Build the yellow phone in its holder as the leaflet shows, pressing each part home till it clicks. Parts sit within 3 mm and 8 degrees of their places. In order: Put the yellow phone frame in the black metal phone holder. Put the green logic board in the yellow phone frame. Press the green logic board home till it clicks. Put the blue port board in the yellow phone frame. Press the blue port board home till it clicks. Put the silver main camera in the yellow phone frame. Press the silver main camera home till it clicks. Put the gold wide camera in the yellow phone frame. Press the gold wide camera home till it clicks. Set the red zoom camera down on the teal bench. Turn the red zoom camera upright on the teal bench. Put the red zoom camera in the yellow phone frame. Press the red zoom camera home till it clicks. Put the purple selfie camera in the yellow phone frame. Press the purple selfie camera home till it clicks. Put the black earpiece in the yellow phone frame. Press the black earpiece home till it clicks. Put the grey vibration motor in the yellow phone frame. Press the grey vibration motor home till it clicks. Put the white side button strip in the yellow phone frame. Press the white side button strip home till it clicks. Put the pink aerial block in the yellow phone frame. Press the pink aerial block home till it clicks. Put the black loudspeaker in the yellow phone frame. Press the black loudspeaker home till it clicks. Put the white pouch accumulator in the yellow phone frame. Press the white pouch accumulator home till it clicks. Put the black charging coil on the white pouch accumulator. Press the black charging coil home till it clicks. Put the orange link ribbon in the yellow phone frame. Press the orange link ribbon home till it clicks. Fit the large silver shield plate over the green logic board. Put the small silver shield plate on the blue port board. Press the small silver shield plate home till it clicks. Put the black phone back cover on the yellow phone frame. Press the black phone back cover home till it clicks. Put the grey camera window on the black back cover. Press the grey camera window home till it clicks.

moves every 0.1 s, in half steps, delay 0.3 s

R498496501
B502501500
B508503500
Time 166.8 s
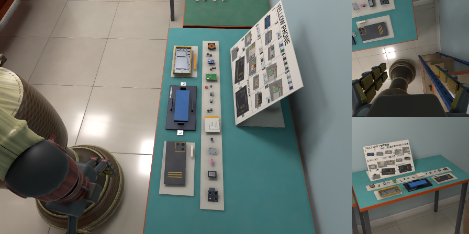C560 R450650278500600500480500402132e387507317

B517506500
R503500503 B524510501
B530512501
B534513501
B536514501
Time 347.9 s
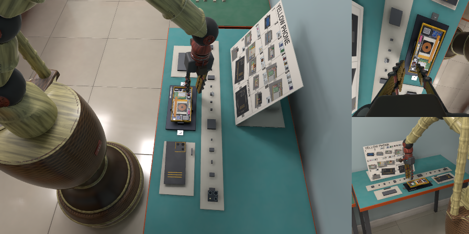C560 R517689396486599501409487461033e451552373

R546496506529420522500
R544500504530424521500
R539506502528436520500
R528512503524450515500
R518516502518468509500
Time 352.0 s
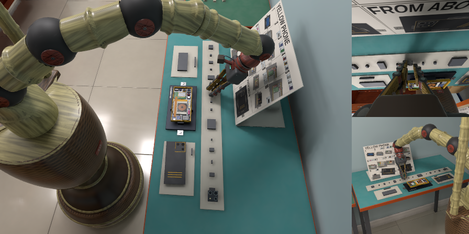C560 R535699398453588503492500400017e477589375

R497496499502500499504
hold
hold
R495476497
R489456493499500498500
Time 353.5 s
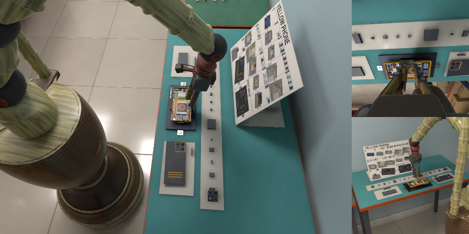C560 R510689378484599502493500400017e450549365

R472510480497498492500
R489510491
R494506496
R497502497
R499500498
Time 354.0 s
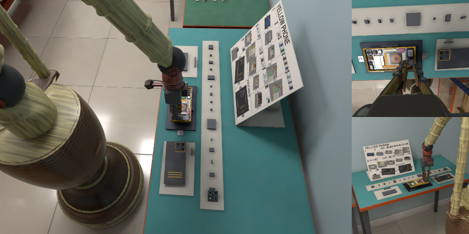C560 R496692368501600500494500400017e434539359

hold
R497498499
hold
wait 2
R497500499501500502500
R496502499501500504500
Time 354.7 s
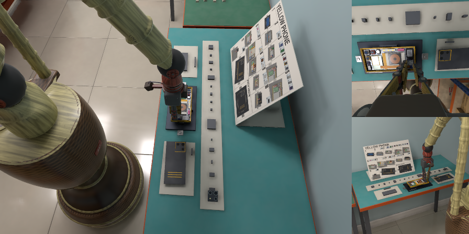C560 R496693367501600500494500400017e434539359

R497502499
R497500499499500503500
R496500499
R496500499501500502514
R497498499502500499505
hold
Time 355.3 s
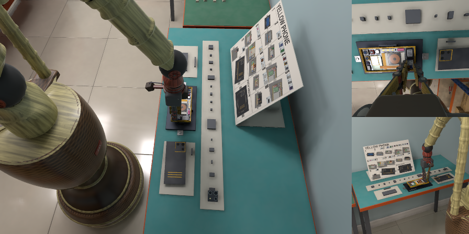C560 R496694367499600500494500400017e436540359

hold
hold
hold
hold
R497496499
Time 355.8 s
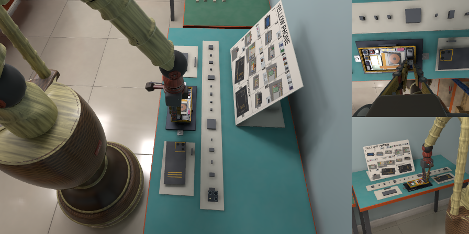C560 R495694367499600500494500400018e436540359

R499494503502500499500
R510494516514502497500
R522496527525502494500
R519500519519500494500
R506502506
R498504501
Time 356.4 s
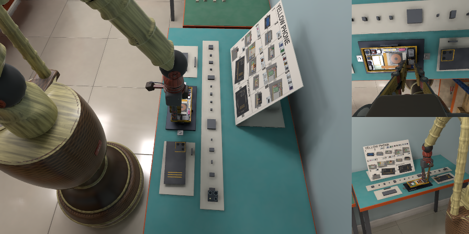C560 R496694369499600504493504400022e436540358

R497504499
R497502499502500499500
hold
R497492499
R497484499
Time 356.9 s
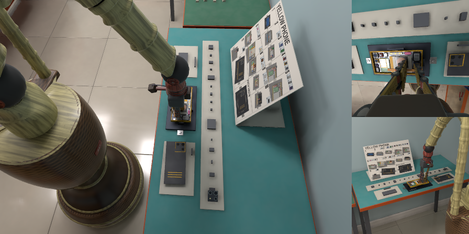C560 R499695372502599512494512401022e437541357

hold
R497492499
hold
hold
hold
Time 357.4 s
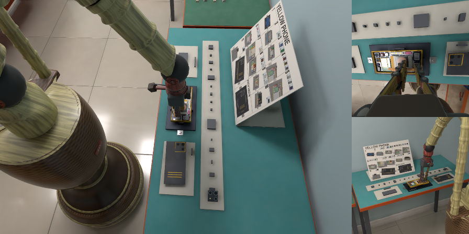C560 R499693372502599513494513401023e436540357

R497482486498512501500
R497470467499528503540
R495472434496558506540
R490484402495586510540
R490492387493600511540
R490496383492604509540
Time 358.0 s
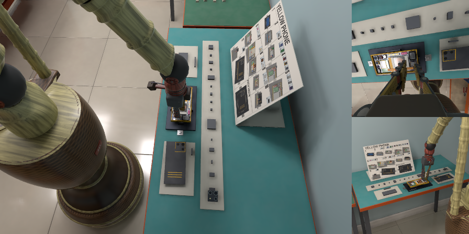C560 R499690367503599512479512403023e434539355

R488500384490606508540
R487502386490602508540
R490514402491588505540
R493526422492570503539
R495530453494542500500
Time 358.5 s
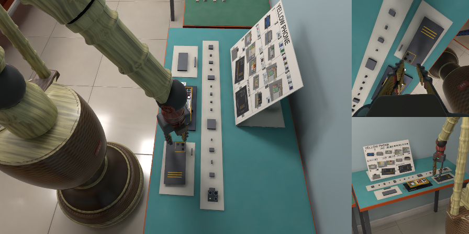C560 R497689337501600504408503460041e433537344

R497526478496518499500
R496518495497506499500
R496510499
R498504501
R500502500
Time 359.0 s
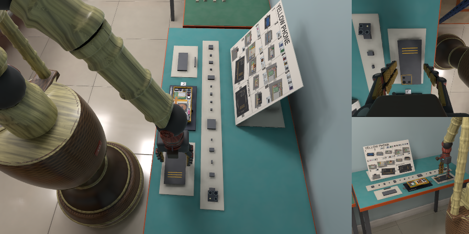C560 R496696322501600500400501504084e436541336

hold
hold
R497498499
hold
hold
hold
